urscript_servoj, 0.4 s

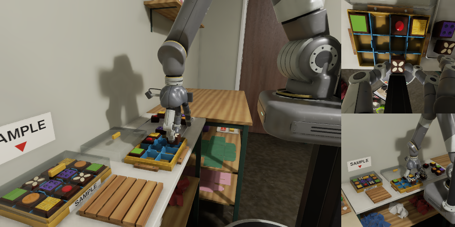R joints -18 20 -11 133 -4 32 84, 440 39 74, 0 -4 -100, 2 -100 4, 35, tips 0 -31 175, 30 105 171, 0 27 177, -30 106 170. Torso joints 706. Camera 241 657 336, 31 -91 -28, -95 -32 0
servoj([-0.3131, 0.3513, -0.2006, 2.3231, -0.0678, 0.5531, 1.4714])
rq_move(197)
set_thumb([0.000, -0.031, 0.175])
set_index([0.030, 0.105, 0.171])
set_middle([0.000, 0.027, 0.177])
set_ring([-0.030, 0.106, 0.170])
set_torso([0.706])

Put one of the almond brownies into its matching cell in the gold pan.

servoj([-0.2984, 0.4039, -0.1851, 2.3281, -0.0308, 0.4852, 1.4675])
rq_move(222)
set_thumb([0.000, -0.028, 0.175])
set_index([0.030, 0.105, 0.170])
set_middle([0.000, 0.024, 0.176])
set_ring([-0.030, 0.106, 0.171])
